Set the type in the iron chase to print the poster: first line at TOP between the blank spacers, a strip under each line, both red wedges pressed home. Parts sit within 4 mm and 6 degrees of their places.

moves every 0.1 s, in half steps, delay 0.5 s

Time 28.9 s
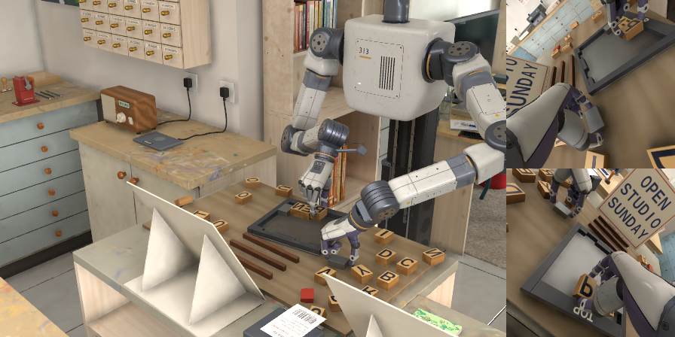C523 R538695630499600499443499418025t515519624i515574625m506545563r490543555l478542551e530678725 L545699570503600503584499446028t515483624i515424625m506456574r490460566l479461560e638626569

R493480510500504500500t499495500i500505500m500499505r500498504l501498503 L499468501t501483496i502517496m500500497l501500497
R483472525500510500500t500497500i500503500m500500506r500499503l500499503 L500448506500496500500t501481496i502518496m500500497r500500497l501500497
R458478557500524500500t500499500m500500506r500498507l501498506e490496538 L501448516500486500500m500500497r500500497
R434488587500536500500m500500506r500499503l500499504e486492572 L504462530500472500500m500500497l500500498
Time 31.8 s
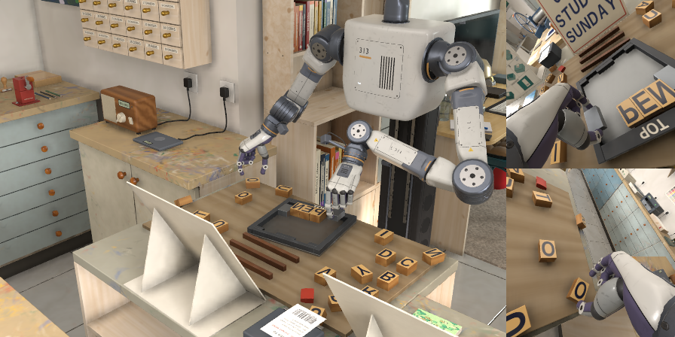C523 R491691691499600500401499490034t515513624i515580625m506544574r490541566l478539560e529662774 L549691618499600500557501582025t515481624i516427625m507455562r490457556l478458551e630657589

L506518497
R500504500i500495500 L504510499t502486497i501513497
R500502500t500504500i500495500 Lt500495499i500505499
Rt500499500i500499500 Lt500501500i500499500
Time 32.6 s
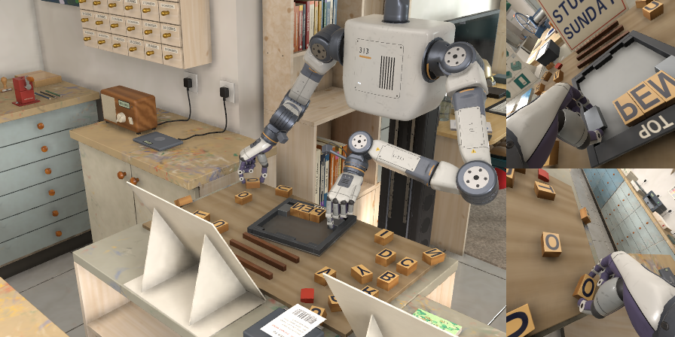C523 R491698691500600500401500490027t515517624i515575626m506544574r490541566l478539560e531662775 L550698617497600499557502582026t516481624i515426625m507455562r490457556l478458551e633658590

R537444452493482498500t501518497i502484497m500500497r500500497l501501497 L489466460497518494500t500492499i500507499m500501510l501502507e500464466
R563456422492470497500m500500497r500500497 L483480433496528490500t500494500i500504500m500500507l500501505e515452455
R583476397489462497500m500500497r500500497l500500498 L474494408495540489500t499497500i500502500m500500502r500500502
R594492384487456496500m500500497r500500497l500500498 L472498391493548487500t500493499i500507499m500500499r500500499l500500499
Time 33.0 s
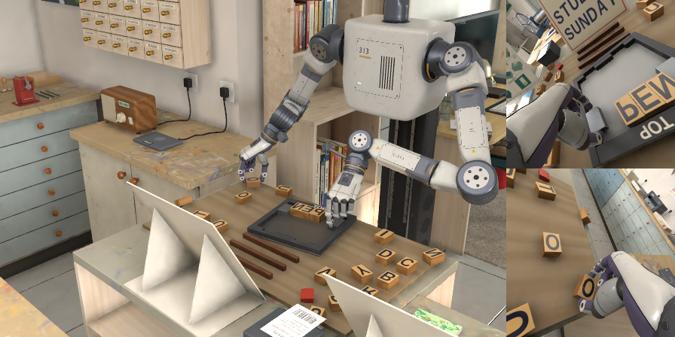C523 R492696691500600500401500489025t515518624i515573625m506544572r490540564l479539557e530662775 L549695616497600499557503582033t515486624i516421625m507455563r490458557l478458552e633657589

R599498378486452494500e503538417 L469498382490552487500t500498500i500503500m499500500r501500500l501500500
R601500377487452493500i502483496m500500497r500501497l500501498e503534411 L468498381487552487500t501492499i501509499m500500498r500499498l501500499
R599500378489452491500e506530408 L469500382486552488500t500503501i500497501m500500501r500500501l500500501
R596500378487452490500e508524405 L469500382486552491500l500500501
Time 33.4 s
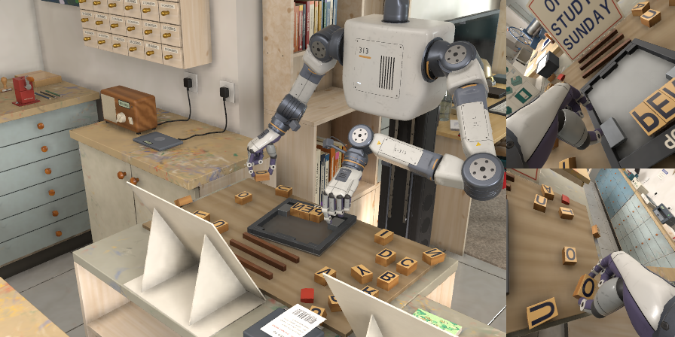C523 R503687677502600494404500471025t515519624i516574625m506544568r490540561l479540554e527668765 L546690605503600496571501570024t515480624i515425625m507456574r490460566l478461559e634648581

R595502380487454490500t502517497m500501498r499501499l500501499e507520407 L472502382485552493500
R591504387489458489500 L472502382485552493500
R572506410493466490500 L472500382483552494500
R549508438496476493500r500501499l500501500 L471500384483552497500
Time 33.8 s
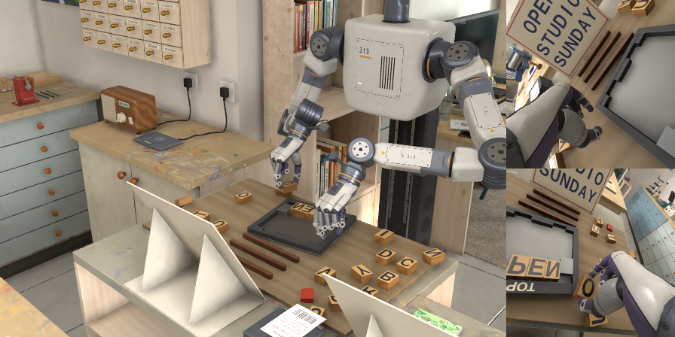C523 R523687652509599488419500442025t515519624i516574625m506544565r490541557l479540552e529675747 L540690581509599486591497541016t516475624i516432625m506457573r490460565l479461559e638636573

R523508469496488496500 L472500385482552498500
L475500385482552498500e456472492
L475498391482550501500e448484498
L476498395483548503500
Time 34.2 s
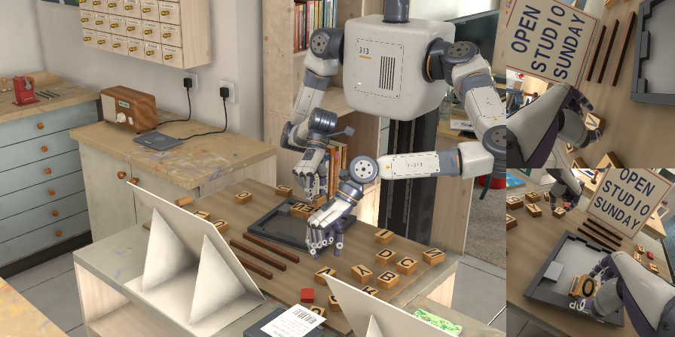C523 R541687630519597486439500421025t516519624i516574625m506545563r490542557l478541551e530678729 L534690556507596473600494506023t515479625i515427626m506457574r490460566l479461560e636627569

L480502405486542503500
L484508418487536501500
L489510443490526501500
L493508470493516501500
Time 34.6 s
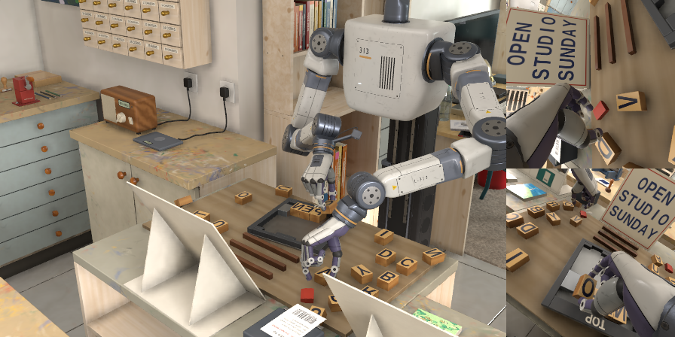C523 R544688626522597485444500417025t516519624i516574625m506545563r490542556l478542551e531678726 L528690533496592461596492472023t515479625i515427626m506457574r490460566l479461560e627622568

L499504487
hold
hold
hold
